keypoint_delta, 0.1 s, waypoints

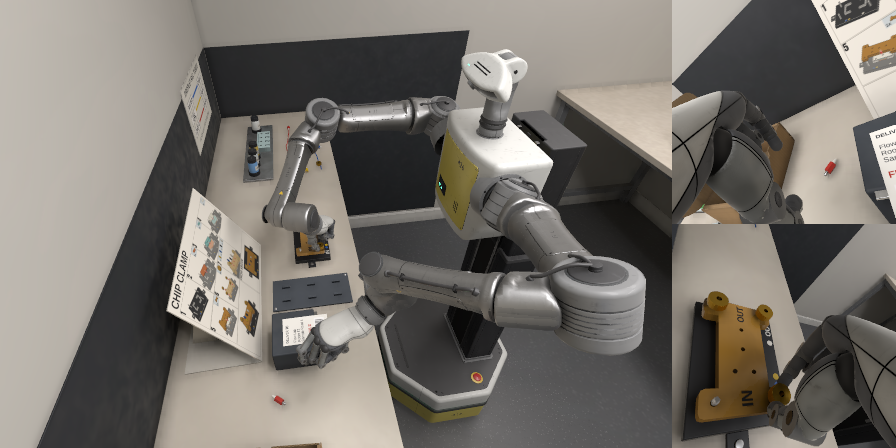R -70 838 822, 1 100 -1, 44 1 90, 8, tips 16 34 131, 17 69 134, 7 48 68, -11 46 60. L -51 749 395, -30 94 -16, 83 34 45, 34, tips 14 -16 125, 16 -86 127, 7 -47 80, -11 -43 71. Base. Camera 891, -2 67 74, 100 2 0

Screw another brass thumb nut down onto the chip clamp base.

R501501498511500509485499499t501507498i501496499r500499501 L500500501503502501496499497t500501500i500500500m500500500r500500500 B500500500
